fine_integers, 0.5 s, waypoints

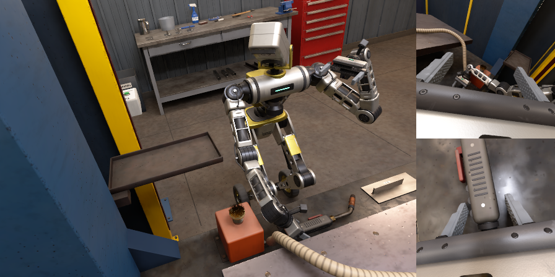R 561 -163 17, 0 61 -80, 100 -1 -1, 66. L 345 89 518, 48 -88 -7, -87 -48 12, 110. Camera 1108 -574 917, -82 16 -55, 27 95 -14
56127,-16278,1698,-18547,-18376,-6188,6647,34535,8925,51795,16573,-8550,14363,11000

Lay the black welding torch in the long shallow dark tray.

56123,-16277,1594,-18558,-18395,-6195,2648,34527,8927,51790,16568,-8553,14359,11000
